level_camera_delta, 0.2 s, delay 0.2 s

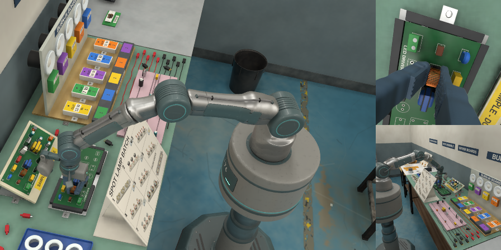R -209 1485 1009, 0 100 0, -99 -1 17, 15. Base. Camera 1523, 11 73 68, 99 -15 0

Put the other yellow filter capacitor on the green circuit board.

R500501500500500500515 B500500500
